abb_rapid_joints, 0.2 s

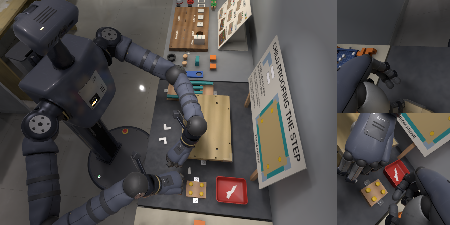R joints 58 55 -52 112 72 -70 9, 525 -194 202, 0 0 -100, 76 65 0, 0, tips 17 36 106, 18 58 108, 6 44 74, -10 40 66, -22 39 59. L joints 66 6 -63 73 88 -87 -59, 497 -73 146, 4 6 -100, 48 87 7, 26, tips 15 -27 124, 24 -68 126, 6 -68 125, -10 -41 66, -21 -39 60. Torso joints 661. Base. Camera 646 -363 1035, -26 47 -85, 92 38 -7
T_ROB_R: MoveAbsJ [57.8,55.3,-51.9,112.4,71.8,-69.6,8.6], vmax, fine, tool0;
T_ROB_R: g_MoveTo 0.0;
T_ROB_R: Set_thumb [17.4,36.1,106.0];
T_ROB_R: Set_index [18.5,58.3,108.0];
T_ROB_R: Set_middle [6.1,43.7,74.2];
T_ROB_R: Set_ring [-9.9,40.2,65.9];
T_ROB_R: Set_little [-21.5,39.4,59.3];
T_ROB_L: MoveAbsJ [65.9,6.4,-63.3,73.1,87.8,-87.0,-59.2], vmax, fine, tool0;
T_ROB_L: g_MoveTo 26.0;
T_ROB_L: Set_thumb [14.9,-27.1,123.7];
T_ROB_L: Set_index [23.8,-68.1,125.7];
T_ROB_L: Set_middle [6.3,-68.0,125.0];
T_ROB_L: Set_ring [-10.0,-40.6,66.1];
T_ROB_L: Set_little [-21.2,-39.2,59.6];
Set_torso [661.0];
Set_base [0.0,0.0,0.0];

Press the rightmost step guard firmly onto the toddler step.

T_ROB_R: MoveAbsJ [57.8,55.2,-51.9,112.2,71.8,-69.6,8.5], vmax, fine, tool0;
T_ROB_R: g_MoveTo 0.2;
T_ROB_R: Set_thumb [17.3,36.2,105.9];
T_ROB_R: Set_index [18.0,58.4,107.8];
T_ROB_R: Set_middle [6.0,44.0,73.9];
T_ROB_R: Set_ring [-9.9,40.2,66.1];
T_ROB_R: Set_little [-20.8,38.9,59.4];
T_ROB_L: MoveAbsJ [65.6,6.4,-63.4,72.7,87.8,-86.9,-59.6], vmax, fine, tool0;
T_ROB_L: g_MoveTo 27.8;
T_ROB_L: Set_thumb [14.8,-25.0,124.8];
T_ROB_L: Set_index [24.3,-68.0,125.1];
T_ROB_L: Set_middle [6.3,-67.6,124.8];
T_ROB_L: Set_ring [-10.1,-40.7,66.5];
T_ROB_L: Set_little [-21.1,-39.0,60.2];
Set_base [-0.1,0.0,0.0];
